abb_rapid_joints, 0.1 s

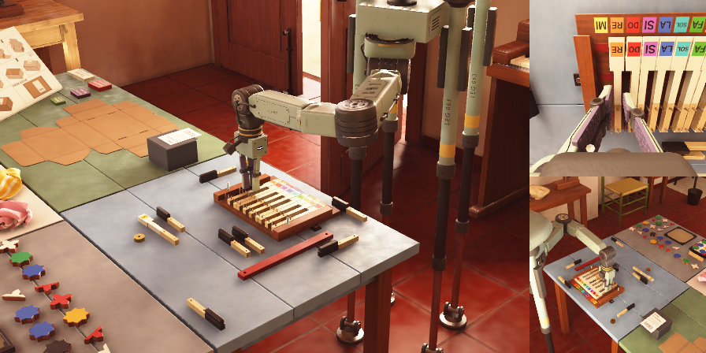R joints -17 91 95 127 92 85 -89, 493 -278 52, 0 0 -100, 36 93 0, 17. Torso joints 609. Base. Camera 2043 744 999, -76 -48 -45, -52 85 -3
MoveAbsJ [-17.1,90.9,95.5,126.6,92.5,85.0,-88.6], vmax, fine, tool0;
g_MoveTo 16.7;
Set_torso [609.5];
Set_base [0.0,0.0,0.0];

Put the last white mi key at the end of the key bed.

MoveAbsJ [-16.5,92.6,92.5,122.9,89.1,86.5,-79.0], vmax, fine, tool0;
g_MoveTo 23.8;
Set_base [-0.3,0.0,0.0];
